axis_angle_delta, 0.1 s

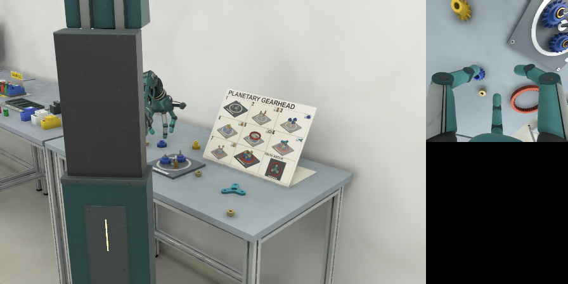R 571 -54 89, -1 -1 -100, -74 67 0, 73, tips 0 -45 153, 39 22 152, -39 22 153. Base. Camera -1356 -342 745, 94 4 -34, 4 -100 1

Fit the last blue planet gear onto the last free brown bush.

position: 4.4 0.9 -1.5; rotation: 0.03 -0.28 -0.96 1.9; gripper: 7.3; thumb: 0.0 0.1 0.0; index: 0.0 0.0 0.1; middle: -0.1 0.0 0.0
base: 0.0 0.0 0.0
